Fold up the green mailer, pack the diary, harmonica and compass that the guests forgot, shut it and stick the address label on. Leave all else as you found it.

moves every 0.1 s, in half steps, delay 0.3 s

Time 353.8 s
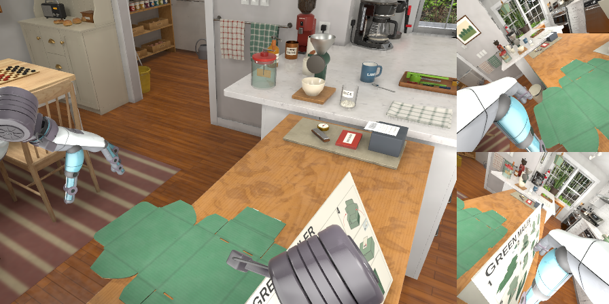C532 R535629331500600500557500582119t521486652i530630654m506630655e561628215 L417629424501600500443501418119t522514652i530370654m506370654e299627409

hold
R500498500 L500498500
R500490500e501500506 L500490500e505502503
R500480500e500496508 L500480498e509502506
R500472500e500486508 L500470498e511492504
R498464498e500480508 L498464500e512484502
R498454498e500474510 L500456500e512478502
R500448500e500468512 L500450500e516472503
R500446502e500464512 L500446500502500500500e516470503
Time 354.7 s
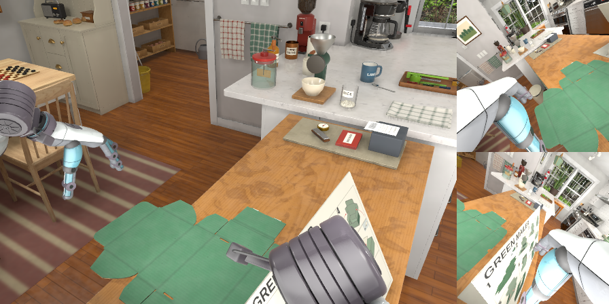C532 R534626331500600500557500582119t521486652i530630654m506630655e561626217 L417626424501600500443501418119t522514652i530370654m506370654e301627410

R500450500500500498500e498464508 L500450500e512468502
R500456500e499466504 L500456500500500500500e508466500
R500462500e498468502 L500460500e506468499
R500460500e498464502 L500458500e504468499
R500458500e498462502 L500458500e504466499
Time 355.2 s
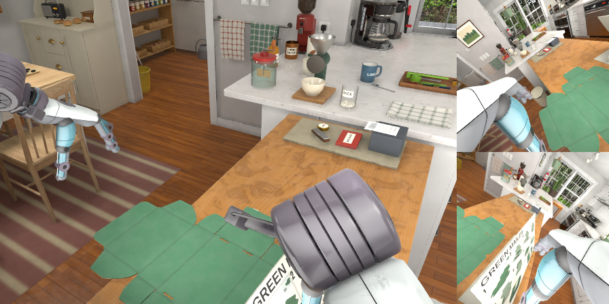C532 R534611331501600501557499582119t521486652i530630654m506630655e561617220 L417611424501600501443501418119t522514652i530370654m506370654e305619410

R500458500e498464502 L500458500e504466499
R500456500e498462502 L500456500e505464497
R500454500e496458499 L500454500e503462496
R498454498e496458499 L500454498e503460496
R498454498e496458497 L500454498e501460496
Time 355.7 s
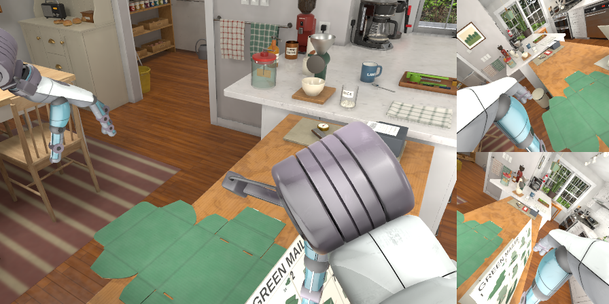C532 R534600331501600501557499582119t521486652i530630654m506630655e560607221 L417600424501600501443501418119t522514652i530370654m506370654e306610410

R500454500502500500500e496456497 L500452498502500498500e501460494
R500456500e495460497 L500456500e501464494
R498458500e495458497 L498458500e499460494
R500460500e495458497 L498460500e501462494
R500464498e495464497 L500464500e501466494
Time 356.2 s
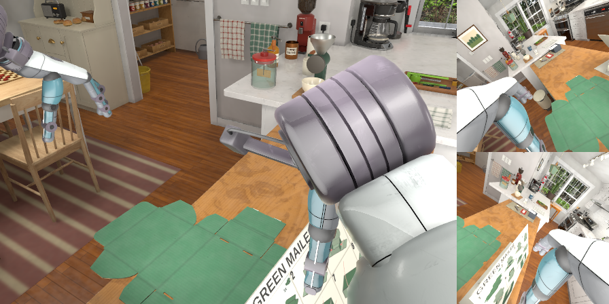C532 R534586331501600501557499582119t521486652i530630654m506630655e559596221 L417586423501600501443502418119t522514652i530370654m506370654e307598409

R500464498e493464494 L500466500e500466492
R500464500e491460492 L500464498e498464489
R500460500e489454492 L500458498e500460488
R498456500e488450489 L500454500e499456485
R498458500e488450489 L500458500e497456483
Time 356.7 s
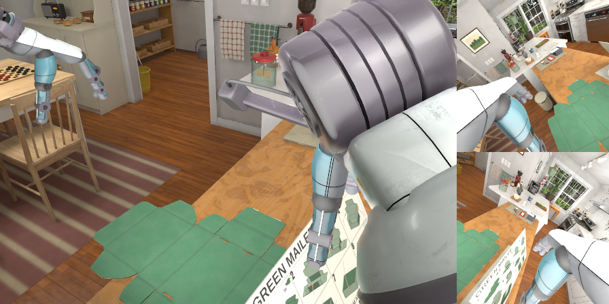C532 R534577331501600501557499582119t521486652i530630654m506630655e557585220 L417576423502600502443502418119t522514652i530370654m506370654e307589407

R500464500e486454489 L500466500e497462483
R502474502e486460487 L500476502e498468481
R504486503498500500500e484468487 L502486502500500502500e498476481
R504496503e489482494 L504496503498500502500e502490488
R504504503 L503506505e507504495
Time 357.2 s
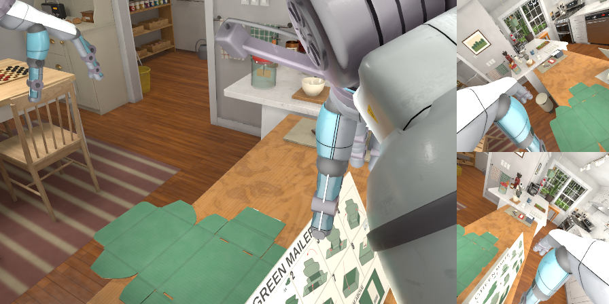C532 R534564331501600501557499582119t521486652i530630654m506630655e554572217 L417564423502600502443502418119t522514652i530370654m506370654e307577403

R502508502500500502500
hold
hold
R498494498
L498504498500500502500
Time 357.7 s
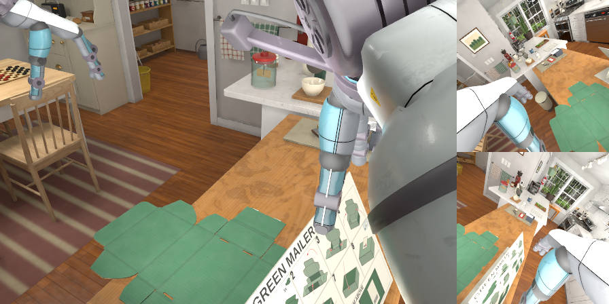C532 R535564331500600500556500583119t521486652i530630654m506630655e552568215 L417564424500600500443500418119t522514652i530370654m506370654e308576401

L500542502493500507500
L500586508483500511500
L502606511481500512500
L500606510481500512500
L498604510481500512500
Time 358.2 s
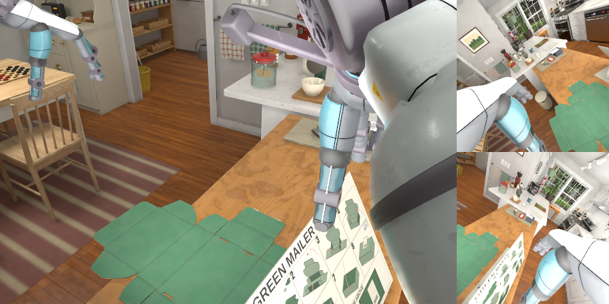C532 R534563331500600500556500583119t521486652i530630654m506630655e552568215 L417567424498600498443498418119t522514652i530370654m506370654e308577400

L498604508483500513500
L499606506483500513500e503530495
L501598506483500513500e505526497
L501560506490500508500
L500518502
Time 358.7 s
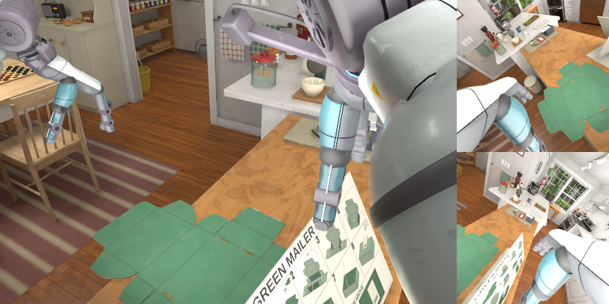C532 R534563332500600500556500583119t521486652i530630654m506630655e552568216 L417597426486597480444476421119t522514652i530370654m506370654e307587399

L498496500
hold
hold
hold
L502498502
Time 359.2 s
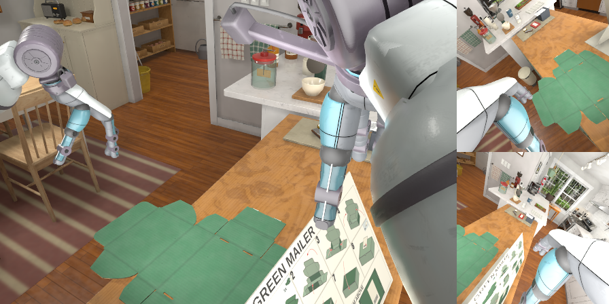C532 R535563332500600500556500583119t521486652i530630654m506630655e552568216 L416611427480594472446466423119t522514652i530370654m506370654e308591398

L502498502
hold
hold
hold
B500501499
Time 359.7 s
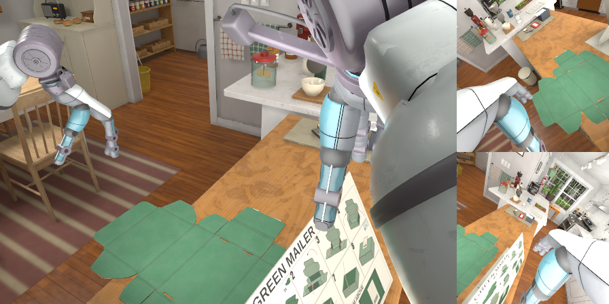C532 R535563332500600500556500583119t521486652i530630654m506630655e552568216 L417611427480594472446466423119t522514652i530370654m506370654e308591398

B499503496
R500500500 B498506493
B498509490
B498511488
B497513485
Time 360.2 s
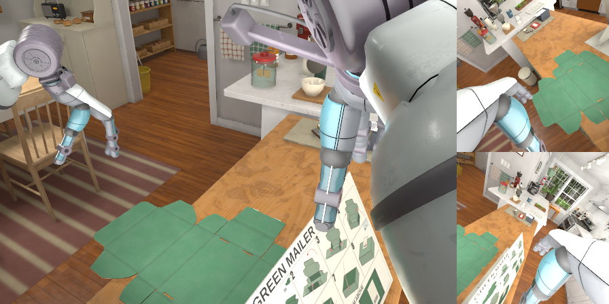C532 R534563331500600500557500582119t521486652i530630654m506630655e551568215 L417610427480594472446466423119t522514652i530370654m506370654e308591399

B496515482
B496517479
B496519477
B495522475
B495524473
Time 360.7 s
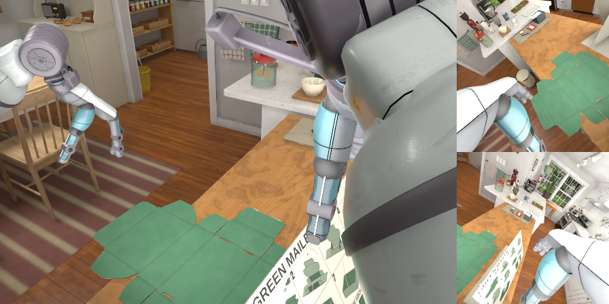C532 R532563326500600500561500579119t521486652i530630654m506630655e543568209 L420611428479594474442466426119t522514652i530370654m506370654e310591405

B494526470
B494527468
B494529466
B494531464
B493532462
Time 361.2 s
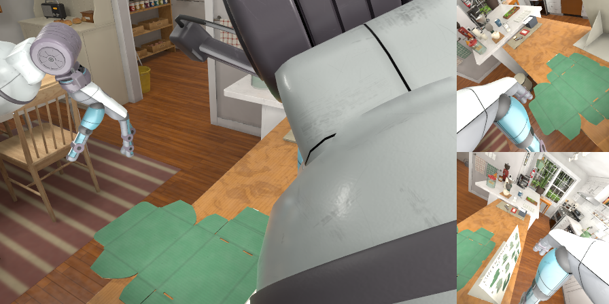C532 R527563316500600500569500573119t521486652i530630654m506630655e526568199 L425610429476594476435466432119t522514652i530370654m506370654e314591417

B493533460
B492535459
B492537458
B492537457
B492538456
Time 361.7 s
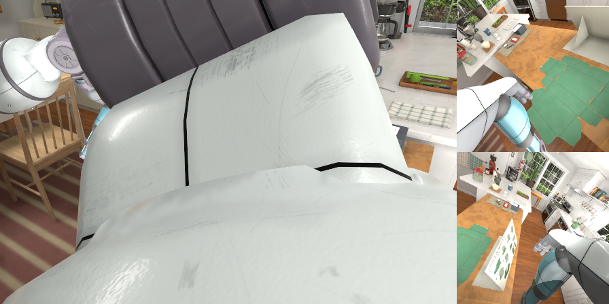C532 R520563304500600500577500564119t521486652i530630654m506630655e502568187 L433610429473594479427466441119t522514652i530370654m506370654e322591433

B492539455
B492539454
B492540453
B492540453
B492540453
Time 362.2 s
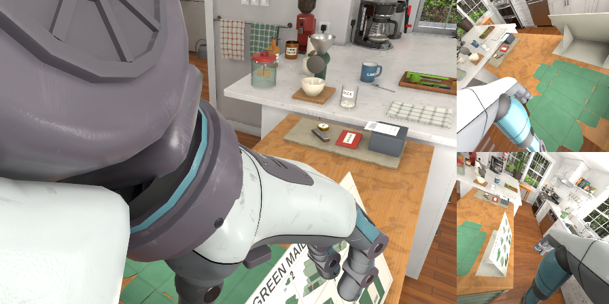C532 R506563290500600501587500549119t521486652i530630654m506630655e470568178 L443610428470594484417466455119t522514652i530370654m506370654e333591450

B492540453
B492541453
B492540453
B492539454
B492539455
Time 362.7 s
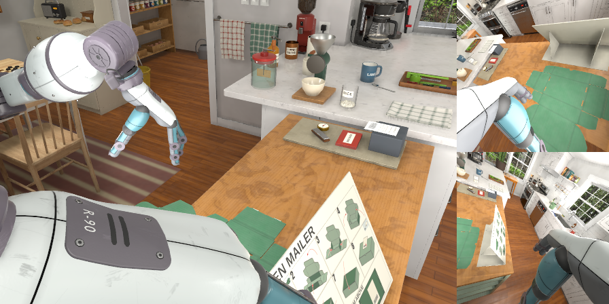C532 R492563279500600501594500534119t521486652i530630654m506630655e435568174 L452610425468594489411466469119t522514652i530370654m506370654e349591467

B492539455
B492537456
B492536458
B493535459
B493534460
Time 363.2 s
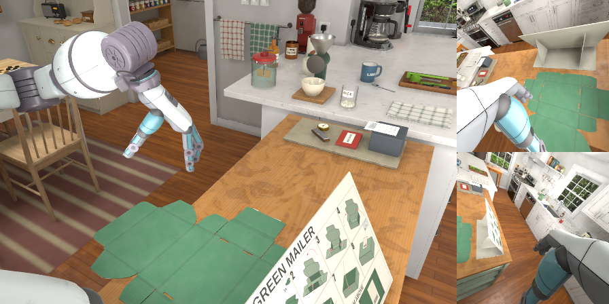C532 R475563269500600500599500517119t521486652i530630654m506630655e400568177 L461610421466594495407466485119t522514652i530370654m506370654e367591480

B493533462
B493531464
B494530465
B494528467
B494526469
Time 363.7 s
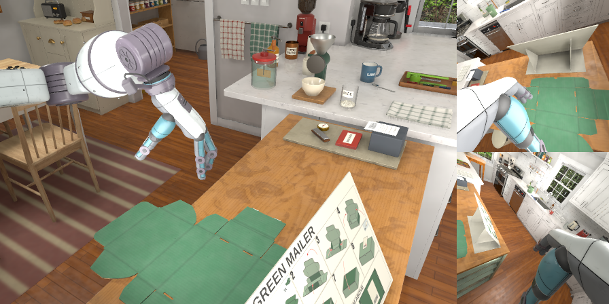C532 R457563264500600500600500500119t521486652i530630654m506630655e371568184 L469610415466594501406466501119t522514652i530370654m506370654e385591489

B495524472
B495522474
B495520477
B496518479
B497516481
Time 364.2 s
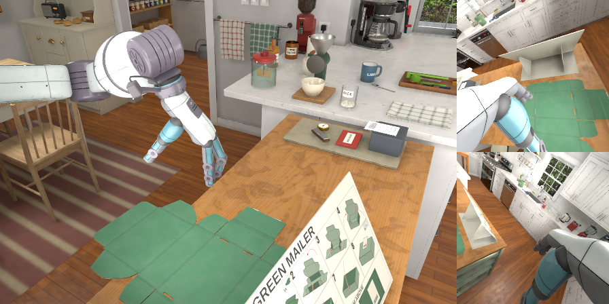C532 R443563261500600500599500487119t521486652i530630654m506630655e348568193 L475610410466594505407466513119t522514652i530370654m506370654e400591493

B497513484
B497511487
B498509490
B498507492
B499504495
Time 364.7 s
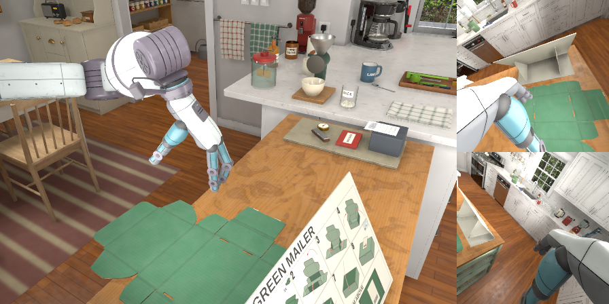C532 R435563261500600500598500480119t521486652i530630654m506630655e335568200 L478610407467594508408466520119t522514652i530370654m506370654e409591495

hold
hold
B500502500
B499504499
B499506499
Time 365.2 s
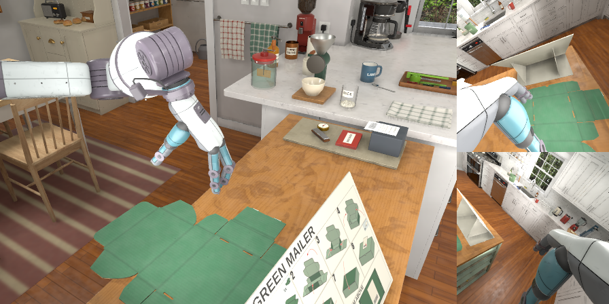C532 R432563261500600500597500477119t521486652i530630654m506630655e330568202 L478610405467594508409466522119t522514652i530370654m506370654e413591496

B499507499
B499509499
B499511498
B499512498
B499513498
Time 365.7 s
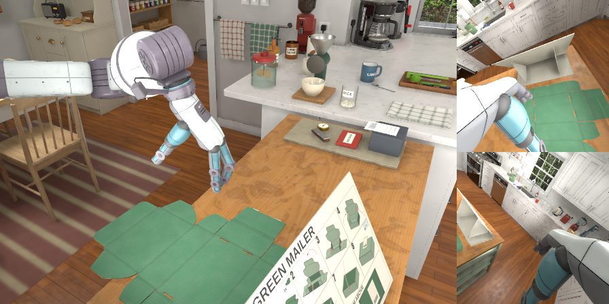C532 R432563263500600500597500477119t521486652i530630654m506630655e330568205 L479610407467594509409466523119t522514652i530370654m506370654e413591498

B499515497
B498516497
B498518497
B498519497
B498521496
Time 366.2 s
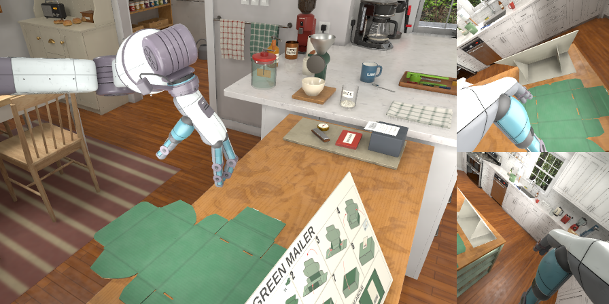C532 R432563268500600500597500476119t521486652i530630654m506630655e330568211 L480610412467594509409466523119t522514652i530370654m506370654e415591504

B498522496
B498523496
B497525496
B497526496
B497527496
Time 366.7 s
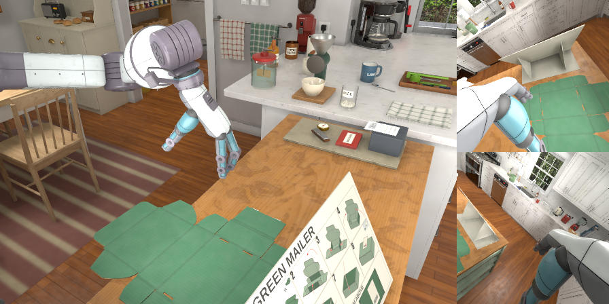C532 R432563277500600500597500475119t521486652i530630654m506630655e329568222 L482610421467594509409466525119t522514652i530370654m506370654e419591513

B497528495
B497530495
B497531495
B497532495
B497533494
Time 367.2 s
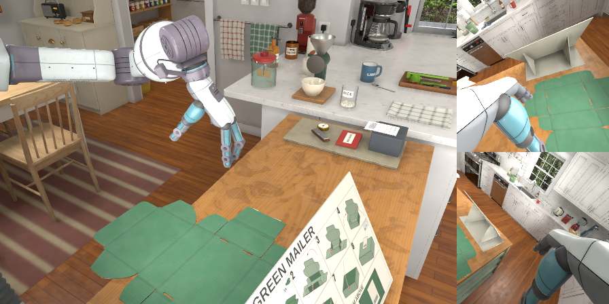C532 R433563290500600500596500473119t521486652i530630654m506630655e329568236 L485610432468594510410466526119t522514652i530370654m506370654e423591526

B497533494
B496534494
B496535494
B496536494
B497537494
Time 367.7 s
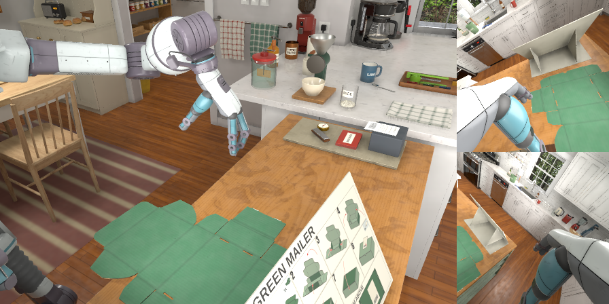C532 R434563305500600500596500471119t521486652i530630654m506630655e329568253 L489610446468594510410466528119t522514652i530370654m506370654e429591541

B497538494
B496539494
B496539494
B496539493
B496539493
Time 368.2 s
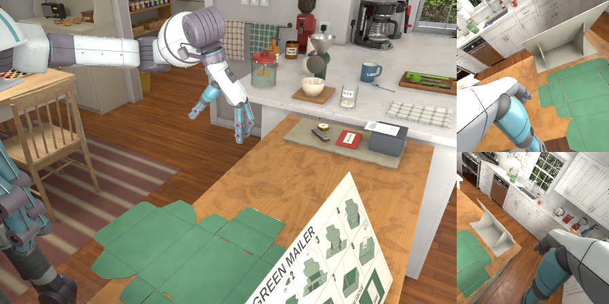C532 R435563320500600500595500469119t521486652i530630654m506630655e329568272 L493610460468594511411466530119t522514652i530370654m506370654e436591558

B496540493
B496541493
B496541493
B496541493
B496541494
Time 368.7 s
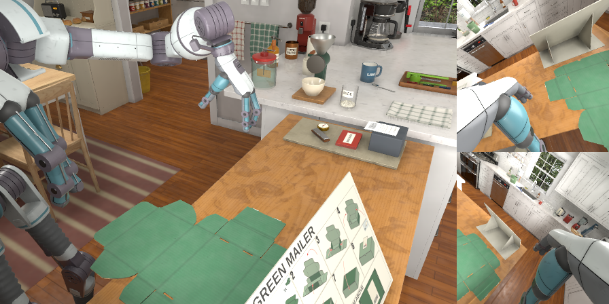C532 R437563340500600500594500467119t521486652i530630654m506630655e330568293 L499610478468594512412466532119t522514652i530370654m506370654e444591576

B496541493
B496540493
B496540493
B496541494
B496541493
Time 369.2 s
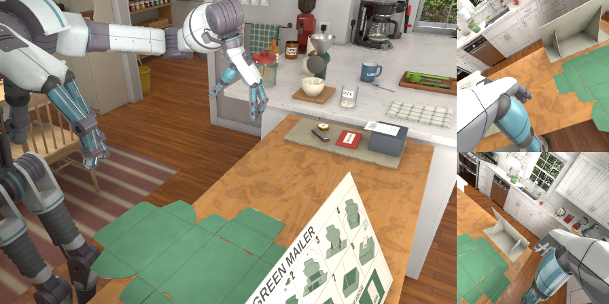C532 R440563359500600500593500464119t521486652i530630654m506630655e331568315 L505610496469594513413466535119t522514652i530370654m506370654e452591595

B496540493
B496539493
B496539494
B496539494
B496539493
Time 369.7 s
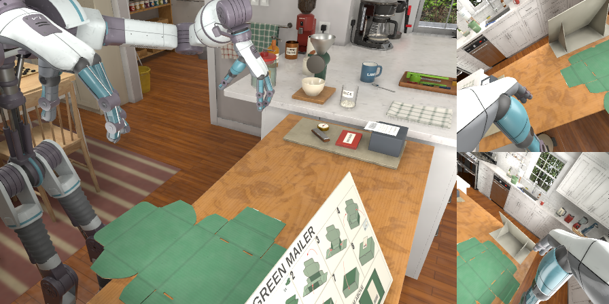C532 R443563378500600500592500462119t521486652i530630654m506630655e333568337 L512610513469594514413466537119t522514652i530370654m506370654e462591613

B496538493
B496537494
B497536494
B497536494
B496535494
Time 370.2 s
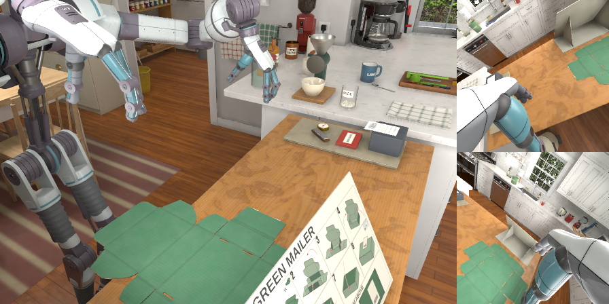C532 R446563395500600500591500459119t521486652i530630654m506630655e335568357 L519610529469594514414466539119t522514652i530370654m506370654e471591630

B496534494
B497533495
B497532495
B497531495
B497530495
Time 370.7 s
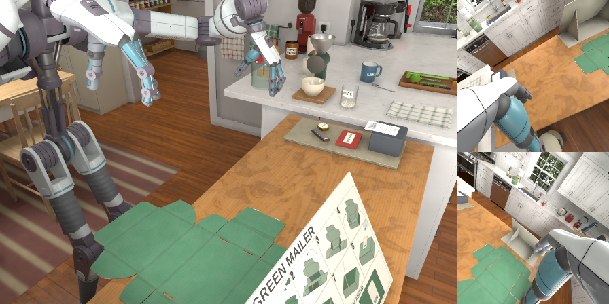C532 R449563411500600500590500457119t521486652i530630654m506630655e338568376 L525611543470594515415466541119t522514652i530370654m506370654e479591646

B497528495
B497527495
B497526496
B498525496
B498524496
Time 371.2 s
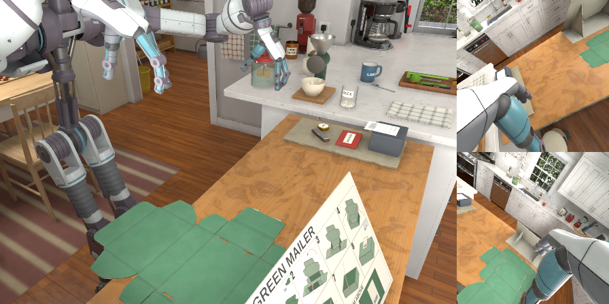C532 R453563426500600500590500456119t521486652i530630654m506630655e340568392 L531610556470594516416466543119t522514652i530370654m506370654e487591659

B498523496
B498521496
B498520497
B498518497
B498517497
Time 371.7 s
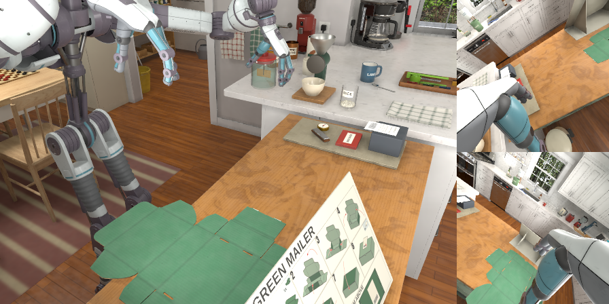C532 R455563436500600500589500454119t521486652i530630654m506630655e343568405 L535610565470594516417466544119t522514652i530370654m506370654e494591670

B498515497
B498514498
B499512498
B499510498
B499509499
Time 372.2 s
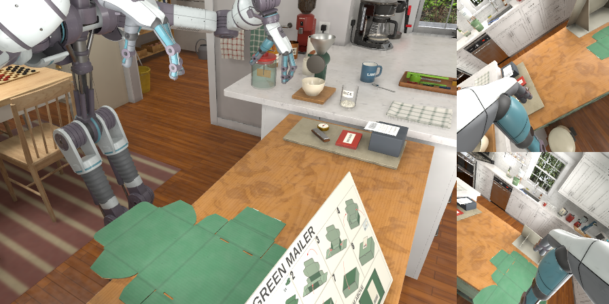C532 R458563445500600500588500453119t521486652i530630654m506630655e344568414 L539610573470594516417466545119t522514652i530370654m506370654e499591677

B499508499
B500506499
B500504499
hold
B500501500
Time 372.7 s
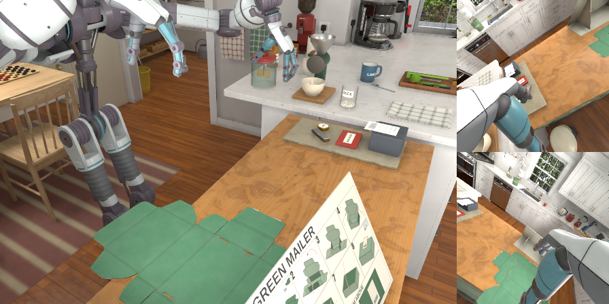C532 R459563449500600500588500453119t521486652i530630654m506630655e346568419 L541610577470594517418466545119t522514652i530370654m506370654e501591682

hold
hold
hold
hold
hold
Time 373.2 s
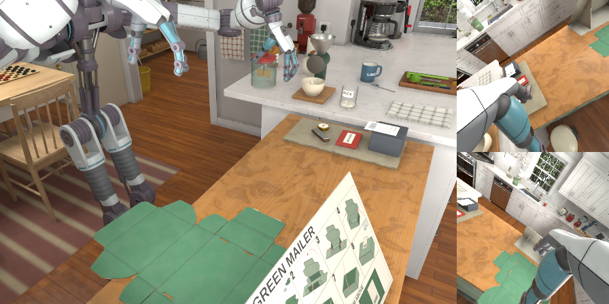C532 R459563450500600500588500452119t521486652i530630654m506630655e346568421 L542610577471594517418466546119t522514652i530370654m506370654e502591682

R504502503502500498500
R507504507507500497500
R510508512509500498500
R513510515511500496500
R516512520513500495500
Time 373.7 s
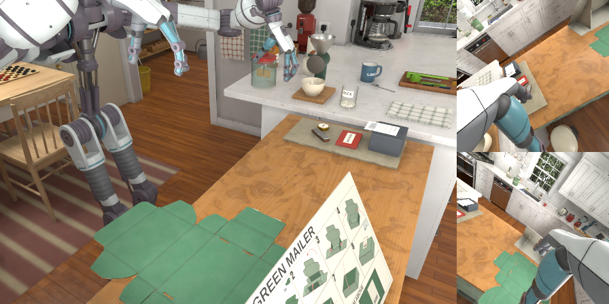C532 R460563450501600501588500452119t521486652i530630654m506630655e346568421 L542610577471594517418466546119t522514652i530370654m506370654e502591682

R517512524518502493500
R521512527522502494500
R522514531524502493500
R525516536526502491500
R525514538530502492500
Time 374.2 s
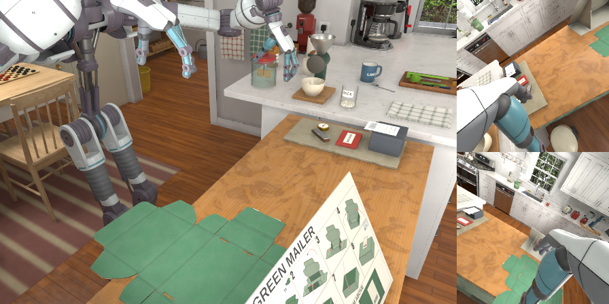C532 R464566456505599513588502452119t521486652i530630654m506630655e347571421 L542610577470594517418466546119t522514652i530370654m506370654e502591682

R526512540534504493500
R528510543538506492500
R528510545542506492500
R528508545544506493500e497528504
R530502545548508494500e495528503
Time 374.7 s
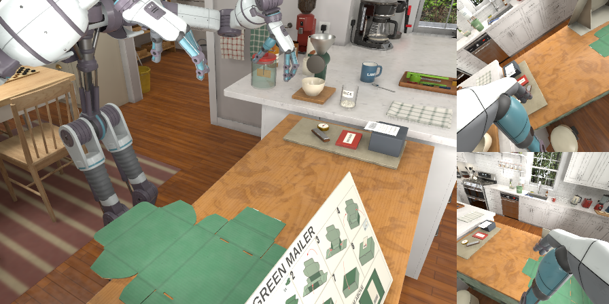C532 R470569467511592538587509451119t521486652i530630654m506630655e349577421 L542610577471594517418466546119t522514652i530370654m506370654e502591682

R528498545554510495500
R528496543556512495500
R527492536560514498500
R526488530563514501500
R526484524567514502500
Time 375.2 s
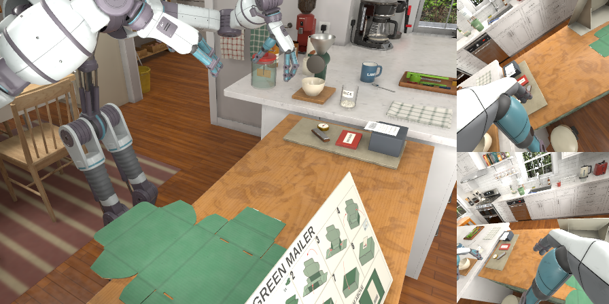C532 R479569481520566572584526453119t521486652i530630654m506630655e349585422 L542610577471594517418466546119t522514652i530370654m506370654e502591682

R526482514571516504500
R526480501573518505500e487542514
R526480491576518508500e485542513
R525482479580518510500
R526490464581518513500
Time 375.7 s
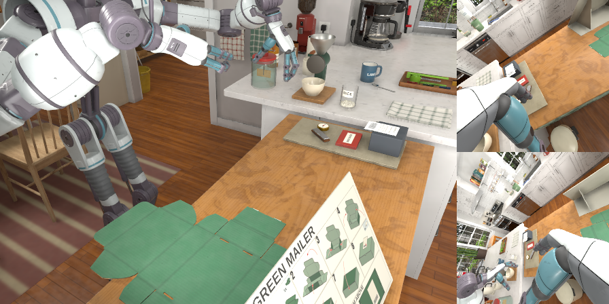C532 R486563489531514594578553466119t521486652i530630654m506630655e348597425 L542610577471594517418466546119t522514652i530370654m506370654e502591682

R527492450585518512500
R530498435590522510500
R535502419587526506500
R538498414580528498500e509566535
R540498414571528490500e524572540
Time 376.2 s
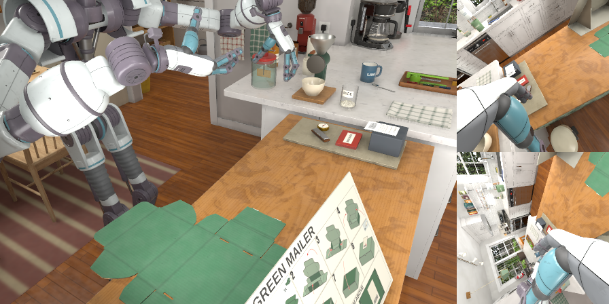C532 R494555481548452574568573504119t521486652i530630654m506630655e345610430 L542610577471594517418466546119t522514652i530370654m506370654e502591682

R536498416564530485500e532570541
R526502415563532480500e534566544
R511502417562530476500e534562544
R499502418563528474500e536554544
R487500424561524470500e537544540
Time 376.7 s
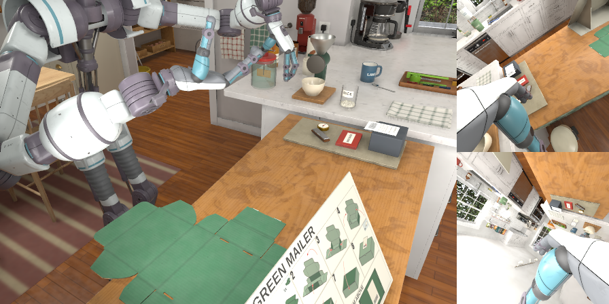C532 R505553455556418511575556536119t521486652i530630654m506630655e349627439 L542610577471594517418466546119t522514652i530370654m506370654e502591682

R478488430560520466500e540534535
R470486437561518462500e543526529
R465484442560516457500e546520526
R462484449556512454500e550518527
R458496457554510454500e549518529
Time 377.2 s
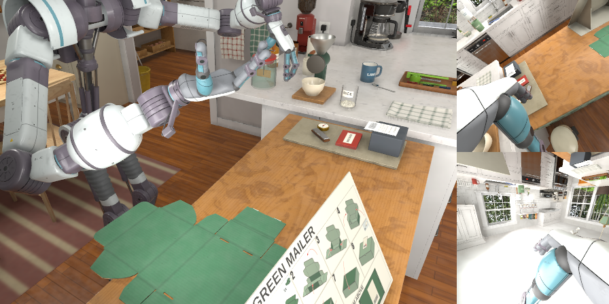C532 R503553432533417456591517538119t521486652i530630654m506630654e358641451 L542610577471594517418466546119t522514652i530370654m506370654e502591682

R457506462553512452500e549516531
R456510468549512449500e551514531
R456518477547512451500e551512531
R461532482547512452500e549514531
R468548485548514455500e548512534
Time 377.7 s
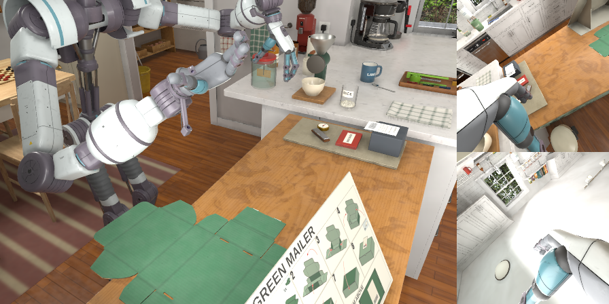C532 R490554414495452412588457518119t521486652i530630654m506630654e370646458 L542610577471594517418466546119t522514652i530370654m506370654e502591682

R484592487556514467500e546518542
R512650492564512489500e538526551
R535690501567504514500e527532555
R540692514564498526500e518530551
R530684525562496525500e515528548
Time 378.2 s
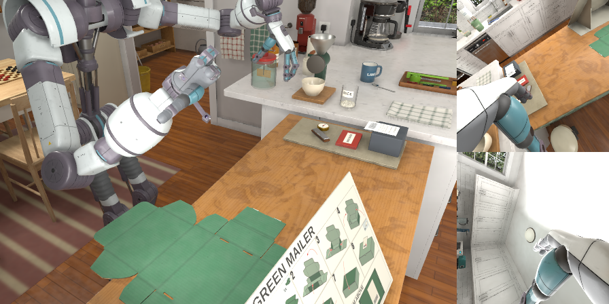C532 R480570407475504403563425480119t521486652i530630654m506630654e381650467 L542610577471594517418466546119t522514652i530370654m506370654e502591682

R508678528565500509500e509528547
R485648521564514485500e506524542
R469596510552528468500e504514529
R464556499538532463500e503508517
R464536495530534465500e502506511
